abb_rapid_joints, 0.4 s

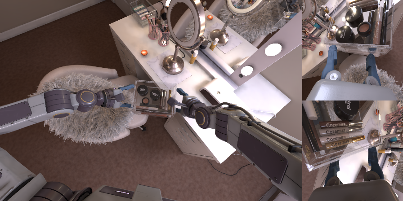R joints 155 -5 12 125 -15 8 94, 418 -71 933, 52 40 -76, 81 5 58, 72. L joints 127 63 47 128 20 0 53, 402 131 933, 47 -66 -59, -81 -5 -58, 72. Torso joints 475. Base. Camera 215 10 1412, 36 6 -93, 17 -98 0
T_ROB_R: MoveAbsJ [154.5,-4.6,11.5,124.6,-15.5,8.1,94.4], vmax, fine, tool0;
T_ROB_R: g_MoveTo 72.0;
T_ROB_L: MoveAbsJ [127.3,63.2,47.0,128.3,19.8,0.2,52.6], vmax, fine, tool0;
T_ROB_L: g_MoveTo 72.0;
Set_torso [474.7];
Set_base [0.0,0.0,0.0];

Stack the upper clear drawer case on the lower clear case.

T_ROB_R: MoveAbsJ [154.4,-4.8,12.2,124.2,-16.0,8.1,94.4], vmax, fine, tool0;
T_ROB_L: MoveAbsJ [126.9,62.2,47.4,128.1,19.0,0.2,53.1], vmax, fine, tool0;
Set_base [12.0,12.3,-1.0];
